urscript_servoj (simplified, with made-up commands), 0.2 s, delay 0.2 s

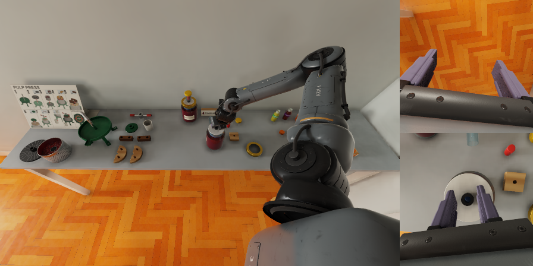R joints 46 102 -82 114 -41 -29 -29, 308 -619 192, 26 -35 -90, -81 -59 0, 36. L joints 25 4 5 79 43 -101 137, 564 343 150, 11 -9 -99, 8 -99 10, 94. Torso joints 551. Base. Head -68 54. Camera 188 -68 875, 22 -55 -81, -93 -38 0
right: servoj([0.7943, 1.7861, -1.4364, 1.9899, -0.7115, -0.5037, -0.5144])
right: rq_move(158)
left: servoj([0.4351, 0.0718, 0.0905, 1.3804, 0.7456, -1.7684, 2.3832])
left: rq_move(0)
set_torso([0.551])
set_base([0.000, 0.000, 0.0000])
set_head([-1.1856, 0.9396])

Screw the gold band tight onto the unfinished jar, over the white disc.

right: servoj([0.7571, 1.9743, -1.4805, 2.0461, -0.5873, -0.2847, -0.7993])
right: rq_move(180)
set_base([0.000, 0.000, -0.0003])
